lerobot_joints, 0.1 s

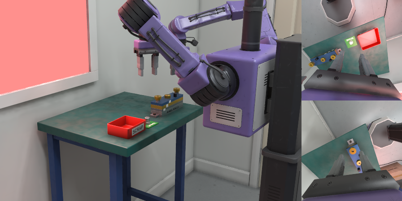R joints 148 40 37 108 -26 -87 -10, 469 -215 154, 0 0 -100, -98 21 0, 46. L joints 143 28 61 106 -16 -97 63, 420 77 217, 0 0 -100, 48 88 0, 46. Torso joints 637. Base. Camera -454 1236 538, 57 -77 -29, -80 -60 1
{"right_j1.pos": 148.5, "right_j2.pos": 39.7, "right_j3.pos": 37.5, "right_j4.pos": 108.3, "right_j5.pos": -26.0, "right_j6.pos": -87.4, "right_j7.pos": -9.9, "right_grip.pos": 49, "left_j1.pos": 143.2, "left_j2.pos": 27.8, "left_j3.pos": 60.6, "left_j4.pos": 105.5, "left_j5.pos": -16.0, "left_j6.pos": -97.2, "left_j7.pos": 62.5, "left_grip.pos": 49, "t1.pos": 637.4, "forward.pos": 0.0, "left.pos": 0.0, "turn_left.pos": 0.0}

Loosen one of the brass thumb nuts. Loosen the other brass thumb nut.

{"right_j1.pos": 150.9, "right_j2.pos": 35.4, "right_j3.pos": 32.3, "right_j4.pos": 109.1, "right_j5.pos": -24.6, "right_j6.pos": -81.1, "right_j7.pos": 10.3, "right_grip.pos": 49, "left_j1.pos": 131.0, "left_j2.pos": 24.9, "left_j3.pos": 70.8, "left_j4.pos": 101.5, "left_j5.pos": -22.6, "left_j6.pos": -101.4, "left_j7.pos": 33.1, "left_grip.pos": 49, "t1.pos": 637.5, "forward.pos": -0.1, "left.pos": 0.0, "turn_left.pos": 0.0}
